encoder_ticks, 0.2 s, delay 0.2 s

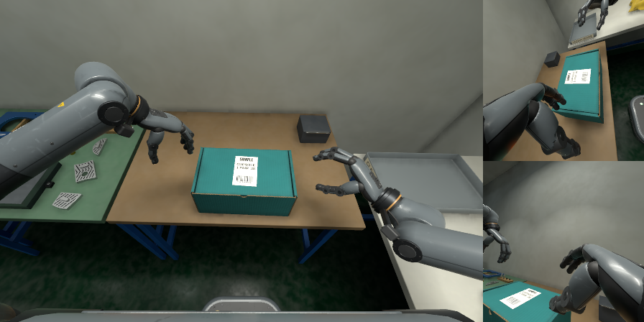R joints -22 98 -26 138 77 38 17, 432 -206 251, 40 75 -52, 75 6 66, 59, tips 16 9 124, 27 85 125, 6 85 125, -16 85 121. L joints 29 68 -24 128 81 -77 3, 482 186 270, -15 11 -98, -59 79 18, 76, tips 17 0 123, 28 -93 125, 6 -92 125, -17 -93 121. Torso joints 743. Base. Head 0 52. Camera 125 0 691, 62 0 -79, 0 -100 0
1794,3168,1754,3614,2926,2480,2238,59,16,9,124,27,85,125,6,85,125,-16,85,121,2375,2826,1770,3508,2965,1172,2077,76,17,0,123,28,-93,125,6,-92,125,-17,-93,121,743,0,0,2048,2049,2639

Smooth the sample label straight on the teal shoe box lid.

done
